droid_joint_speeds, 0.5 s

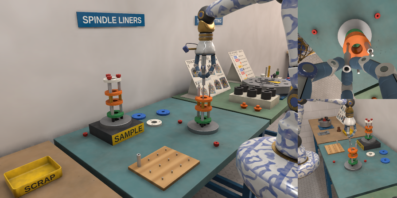R joints 31 13 23 93 -3 75 53, 477 -83 1094, -1 4 -100, 48 -88 -4, 10, tips 0 -14 146, 11 6 146, -11 6 146. Torso joints 519. Base. Camera -78 755 1289, 71 -64 -29, -68 -73 -4

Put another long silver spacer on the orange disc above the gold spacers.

[-0.02, 0.06, -0.02, 0.19, -0.02, -0.25, 0.01, 1.00, 0.000, 0.000, 0.000, 0.000, 0.000, 0.000, 0.000, 0.000, 0.000, 0.000, 0.000, 0.000, 0.000]
